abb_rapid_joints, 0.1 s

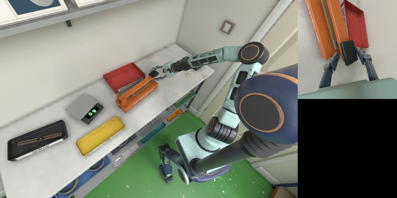R joints 43 39 51 115 38 11 14, 603 124 113, 49 52 -70, 64 33 69, 66. Torso joints 329. Base. Camera -80 453 873, 52 -23 -82, -32 -94 6
MoveAbsJ [43.4,38.7,50.8,115.0,38.2,10.8,13.6], vmax, fine, tool0;
g_MoveTo 66.0;
Set_torso [328.6];
Set_base [0.0,0.0,0.0];

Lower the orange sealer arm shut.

MoveAbsJ [43.3,39.3,50.6,115.0,38.0,10.4,13.4], vmax, fine, tool0;
g_MoveTo 65.1;
Set_base [0.0,0.1,0.0];
